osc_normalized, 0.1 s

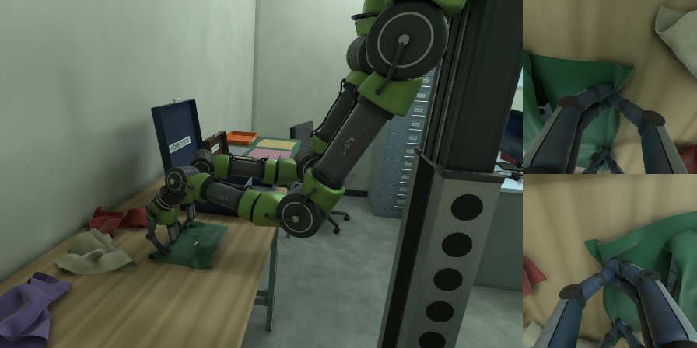R 632 -77 838, 0 4 -100, -100 -1 0, 0, tips 0 -2 145, 12 2 146, -12 3 148. L 628 63 837, 1 -3 -100, 100 0 1, 0, tips 0 7 145, 12 -5 146, -12 -4 147. Base. Camera 219 847 1356, 15 -94 -31, -98 -18 5

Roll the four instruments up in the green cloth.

[-0.006, -0.002, 0.019, 0.000, 0.000, 0.000, 1.00, 0.000, 0.000, 0.000, 0.000, 0.000, 0.000, 0.000, 0.000, 0.000, -0.003, 0.000, 0.018, 0.000, 0.000, 0.000, 1.00, 0.000, 0.000, 0.000, 0.000, 0.000, 0.000, 0.000, 0.000, 0.000, 0.000, 0.000, 0.000]
